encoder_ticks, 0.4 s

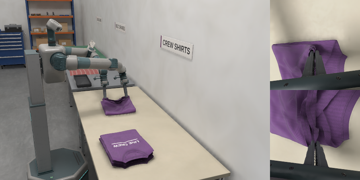R joints 85 2 -114 59 -95 82 -110, 709 -67 871, 4 -33 -94, 16 93 -32, 4. L joints 84 20 -111 107 -100 51 -102, 498 -34 870, -6 -31 -95, 17 93 -32, 5. Torso joints 787. Base. Camera -252 -2199 1750, 42 85 -33, 90 -44 1
3011,2071,751,2724,970,2977,791,4,2998,2278,779,3266,914,2629,892,5,787,0,0,2048

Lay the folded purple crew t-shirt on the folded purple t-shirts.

2959,1970,735,2559,963,2985,742,6,2960,2340,766,3253,910,2573,812,7,790,0,0,2048
